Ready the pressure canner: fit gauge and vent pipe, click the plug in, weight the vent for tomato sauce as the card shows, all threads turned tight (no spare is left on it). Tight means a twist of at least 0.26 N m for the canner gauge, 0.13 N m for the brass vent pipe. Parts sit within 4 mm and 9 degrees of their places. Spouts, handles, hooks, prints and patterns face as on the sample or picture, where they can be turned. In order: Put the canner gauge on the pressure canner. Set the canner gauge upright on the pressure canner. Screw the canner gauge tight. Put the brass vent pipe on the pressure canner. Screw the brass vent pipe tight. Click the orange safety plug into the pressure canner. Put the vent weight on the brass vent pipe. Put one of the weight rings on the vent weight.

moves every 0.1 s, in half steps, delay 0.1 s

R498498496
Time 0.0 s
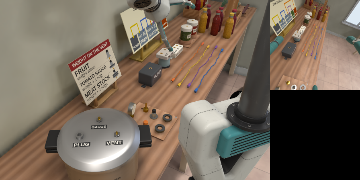C537 R531585464540559570580515442175t500404700i583548700m417548700e587514416

B500500505
B500500519
B500500537
B500500553
B500500563
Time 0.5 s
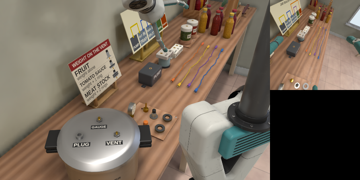C537 R523585462534559573584515448175t500404700i583548700m417548700e583514417

B500500568
B500500566
B500500558
B500500544
B500500526
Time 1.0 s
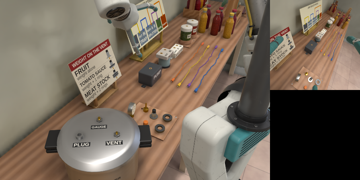C537 R498585453519559578593515466175t500404700i583548700m417548700e565514421

hold
hold
hold
hold
hold
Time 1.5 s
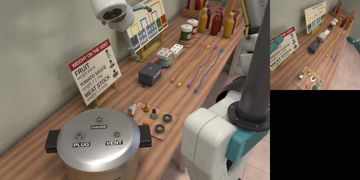C537 R494585450515559579594515471175t500404700i583548700m417548700e562514422

hold
R500504500492498504500t500505500i496498500m504498500
R502512504484498510500t500510500i491495500m509495500
R504518510474496515500t500512500i490494500m510494500
R506524512468494517500t500511500i491495500m509495500
R506526512466494519500t500511500i491495500m509495500
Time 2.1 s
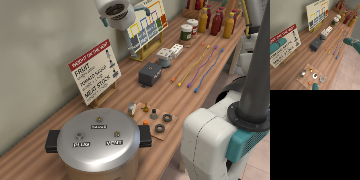C537 R494587451512565575594517470159t500414700i574543700m426543700e566515426

R508528512466494519500t500511500i491495500m509495500
R506530512466494519500t500511500i491495500m509495500
R506530512466492519500t500511500i491494500m509494500
R506532512466492519500t500511500i490494500m510494500
R506534514466494519500t500511500i490494500m510494500
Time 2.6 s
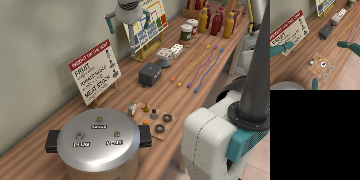C537 R494594453500581559593522470127t500431700i561535700m439535700e578522441

R506538514466494521500t500511500i490495500m510495500
R506540514466494521500t500511500i490495500m510495500e571562562
R506546514468492521500t500512500i490494500m510494500e573566558
R506548516468492521500t500512500i490494500m510494500
R506558516467492523500t500512500i490494500m510494500
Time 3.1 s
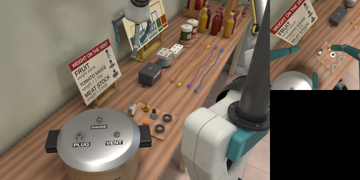C537 R494603455483592534591528468086t500452700i543525700m457525700e592534454

R506568518467494523500t500511500i489494500m511494500
R508580518472494521500t500505500i495497500m505497500
R508588518478494519500t500503500i495497500m505497500
R504592516486496514500t500505499i495497499m505497499e547572531
R502594514492498510500t500513497i485491496m515492496e529558523
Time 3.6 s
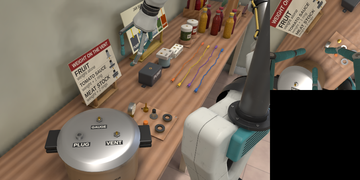C537 R495618458467594513587535466057t500466700i531518700m469518700e605551464

R500594510498500502500t500499500i499500500m501500500e508542518
R500596508502500494500t500495501m496502501e492534518
R500596508504500488500i507504502e472524515
R498596506504500484500e458516513
R496594506502502478500
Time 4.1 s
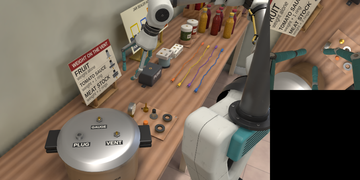C537 R495636461465593510587536465050t500468699i527516699m473516699e606560468

R496594506499502474500
R494594506495502472500
R494594504491500470500
R494588502489500470500
R494580502487500472500e428538510
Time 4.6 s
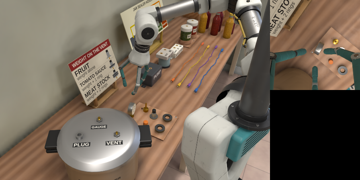C537 R495659463484598509592518464051t500468699i528516700m472516699e591564471

R496566502489500476500e440532507
R498552500490500484500
R500532498494500490500
hold
hold
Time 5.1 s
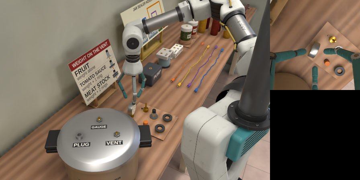C537 R496672463499600501593501464052t500468699i528516700m472516699e579570473

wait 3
R498496496
hold
hold
R498516496500494500500
R498538496500492500500
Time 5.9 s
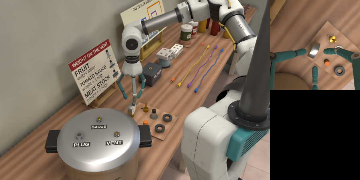C537 R496673463500600500593500464052t500468699i528516700m472516699e578570473

R498558496500492500500
R498564496
R500558498
R500548496
R500530498
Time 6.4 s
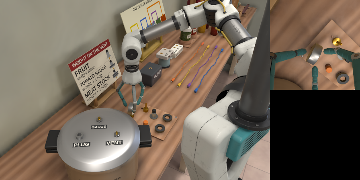C537 R495685462500600500595500467052t500468699i528516700m472516699e576576474

hold
hold
hold
Rt500509500i491495500m508495500
Rt500508501i492495501m508496501
Rt500508501i492495501m508496501
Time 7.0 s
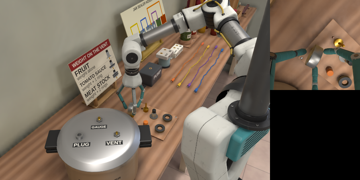C537 R495688462500600500595500467047t500470699i526515700m474515699e575578474

Rt500509500i492495500m509495500
Rt500508499
Rt500510498i492495498m507495499
Rt500513497i489492496m510492497
Rt500514496i487490495m511490496
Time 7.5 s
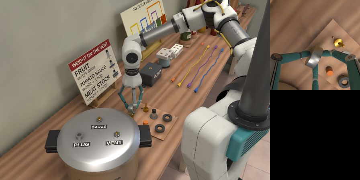C537 R495688462500600500595500467028t500480701i517511701m483511701e575578474

Rt500515495i488489495m512488495
Rt500516495i489488495m511487495
Ri489487495m510486495
hold
hold
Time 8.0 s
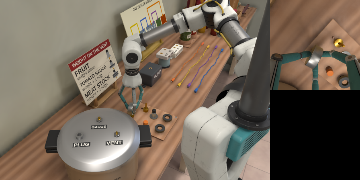C537 R495688463500600500595500467025t500481700i515511700m484510700e575578474

R500474496
R500448496502500502500e518470496
R500412492502508516500
R500390484503518530500
R497378470501530540500
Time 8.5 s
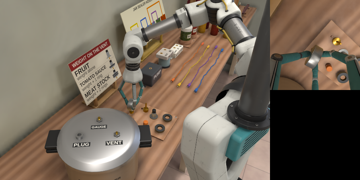C537 R495679462496600501594504465025t500481700i515511700m484510700e578574474

R491374456497536542500
R481380442491542538500e576458486
R472386429485546534500
R464394419479550528500
R458400411474552519500
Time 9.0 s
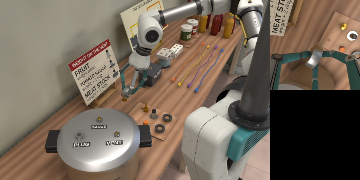C537 R490655452469595502576526441025t500481700i515511700m484510700e595564471

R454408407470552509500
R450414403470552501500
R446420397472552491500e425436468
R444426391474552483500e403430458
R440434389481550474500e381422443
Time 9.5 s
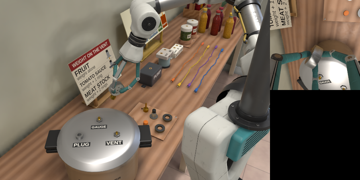C537 R480636433465594496547514413025t500481700i515511700m484510700e589554467

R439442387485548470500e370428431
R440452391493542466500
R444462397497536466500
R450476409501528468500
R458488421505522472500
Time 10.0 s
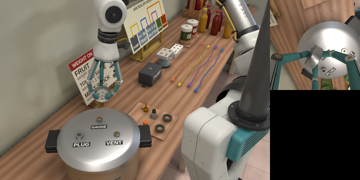C537 R470627413484599496521500402025t500481700i515510700m484510700e561539452

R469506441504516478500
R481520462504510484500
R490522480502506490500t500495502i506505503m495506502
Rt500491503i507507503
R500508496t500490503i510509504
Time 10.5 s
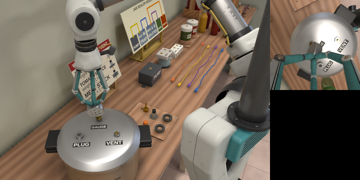C537 R464628402500600500509500400008t500489698i508504697m490504698e544536440

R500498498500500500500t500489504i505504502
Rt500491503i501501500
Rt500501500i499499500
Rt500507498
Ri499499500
